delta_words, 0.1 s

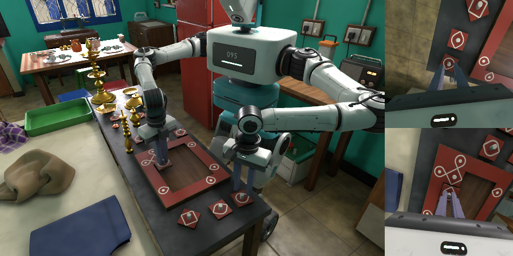R -141 581 678, 0 100 0, 75 0 66, 12. L 135 581 524, 0 100 0, -83 0 55, 30. Base. Camera 634, -3 55 84, 100 5 0

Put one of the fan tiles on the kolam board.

R down 4 close 3 L down 1 B500500500
